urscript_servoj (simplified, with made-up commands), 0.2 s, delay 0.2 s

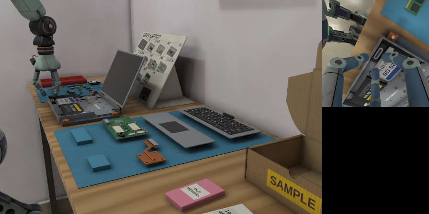R joints -22 -5 143 -7 32 28, 229 98 58, 0 0 -100, 100 -1 0, 30, tips 0 -23 146, 20 12 147, -20 11 146. Torso joints 210. Base. Camera 99 -1183 345, 41 87 -28, 90 -43 -2
servoj([-0.3822, -0.0848, 2.5025, -0.1263, 0.5647, 0.4934])
rq_move(200)
set_thumb([0.000, -0.023, 0.146])
set_index([0.020, 0.012, 0.147])
set_middle([-0.020, 0.011, 0.146])
set_torso([0.210])
set_base([0.000, 0.000, 0.0000])

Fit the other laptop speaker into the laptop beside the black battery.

rq_move(0)
set_thumb([0.000, -0.079, 0.148])
set_index([0.071, 0.041, 0.147])
set_middle([-0.070, 0.041, 0.147])
set_base([0.000, 0.000, -0.0002])
